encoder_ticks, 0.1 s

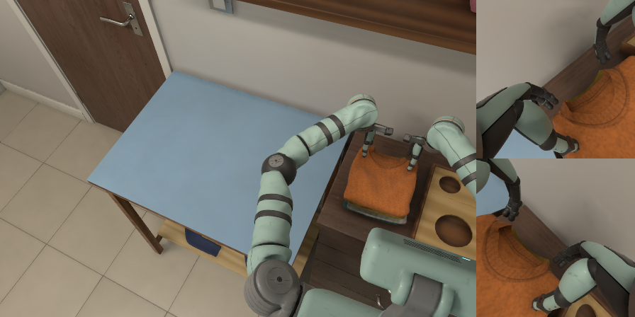R joints 96 22 -56 49 97 -96 76, 665 -2 93, -34 14 -93, 94 3 -34, 63, tips 13 2 105, 18 77 105, 3 77 105. L joints 93 41 -62 61 107 -93 68, 670 129 93, -35 -14 -92, -94 4 35, 63, tips 12 -2 104, 18 -77 105, 3 -77 105. Torso joints 161. Base. Camera -90 137 1125, 47 29 -83, 39 -91 -10
3142,2301,1414,2609,3150,951,2910,63,13,2,105,18,77,105,3,77,105,3101,2519,1347,2740,3262,992,2821,63,12,-2,104,18,-77,105,3,-77,105,161,0,0,2048

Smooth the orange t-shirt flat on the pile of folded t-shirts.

3145,2297,1415,2598,3148,955,2902,64,13,1,105,18,78,105,3,78,105,3101,2519,1348,2741,3249,1002,2817,63,13,-1,104,18,-77,105,3,-77,105,161,0,0,2048
